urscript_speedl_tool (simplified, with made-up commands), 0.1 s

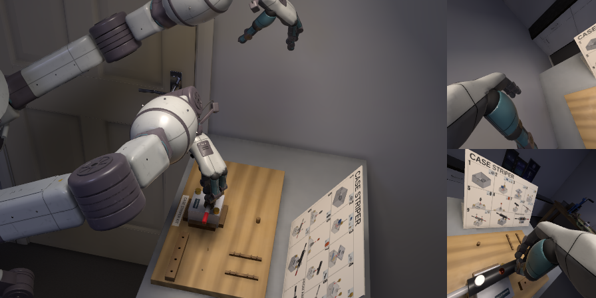R 26 993 1043, 2 100 -2, 52 -3 -85, 6, tips 21 43 153, 34 71 155, 9 68 153. L 166 680 1333, -21 93 30, -97 -16 -21, 119, tips 21 14 152, 30 -130 154, 6 -130 154. Base. Camera 1157, 4 63 78, 100 -6 0

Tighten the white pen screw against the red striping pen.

right: speedl(in_tool([0.001, 0.003, -0.011, 0.00, 0.03, -0.97]), a=5)
right: rq_move(239)
right: set_thumb([0.000, 0.000, 0.000])
right: set_index([0.000, 0.000, 0.000])
right: set_middle([0.000, 0.010, 0.009])
left: speedl(in_tool([0.000, 0.000, 0.000, 0.00, 0.00, 0.00]), a=5)
left: rq_move(0)
left: set_thumb([0.000, 0.000, 0.000])
left: set_index([0.000, 0.000, 0.000])
left: set_middle([0.000, 0.000, 0.000])
set_base([0.000, 0.000, 0.00])
